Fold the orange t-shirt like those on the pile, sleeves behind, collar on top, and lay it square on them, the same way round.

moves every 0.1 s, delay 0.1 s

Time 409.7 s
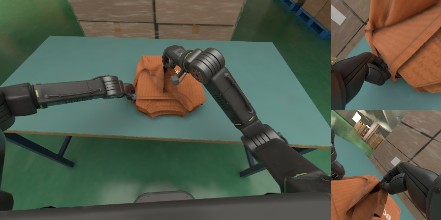C556 R502584362474586543455450574000t513538602i517547605m504546605r489540602l477543592e575602292 L460633362500600500487501401000t515462601i519451604m504451604r489454602l476453592e401562294 E497555

Lt503474484i498518492m500510496r500501500
Li499519492r500501500l500501500
hold
Lr500501500
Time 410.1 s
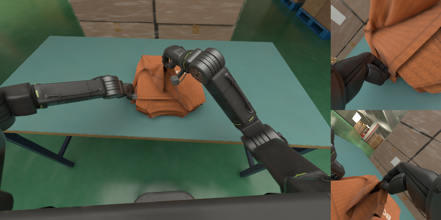C556 R502584362474586543455449574000t513538602i517547605m504546605r489540602l477543592e575602292 L460633362500600500487501401000t513462601i515451605m503452604r489455602l476454592e401562294 E497555

Lt504474484m501509496l501501500
Li500520491
Lt504473483r500501500
hold
Lm501510495
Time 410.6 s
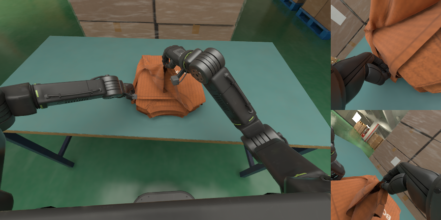C556 R502584362474586543455450574000t513538602i517547605m504546605r489540602l477543592e575602292 L460633362500600501487501401000t514462602i519451605m504452605r489457602l477455592e401562294 E497555

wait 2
L500497499
L499493498
L498486498
L498478498t503473483l500501500
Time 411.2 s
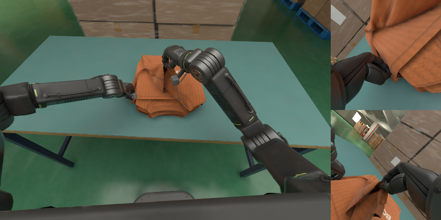C556 R502584362474586543455450574000t513538602i517547605m504546605r489540602l477543592e575602291 L460632361500600500487500401000t515462602i519451605m504452605r489457602l477455592e401561294 E497555

L499473498
L501472498501501498500
L502472498501502497500
L502473498501502496500
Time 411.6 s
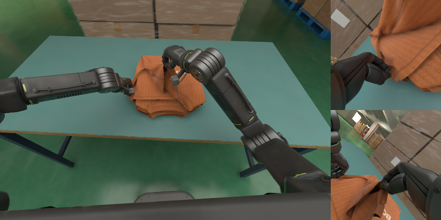C556 R502584362474586543455450574000t513538602i517547605m504546605r489540602l477543592e575602291 L459623361501600501486501401000t515462602i519451605m504453605r489457602l477456592e398557293 E497555

L504472498501503496500e494487496
L505473497501503496500e495486497
L509473497501504496500
L513474497501504497500
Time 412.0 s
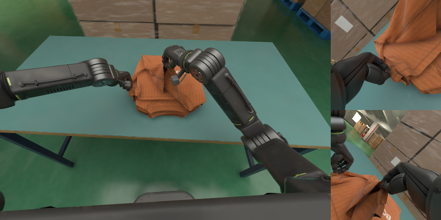C556 R502584362474586543455450574000t513538602i517547605m504546605r489540602l477543592e575602291 L461613360506600502483503401000t515462602i519451605m504453605r489457602l477456592e396553291 E497555

L518476498501504497500
L520481498500504497500
L522489497500505497500
L523494497500505497500
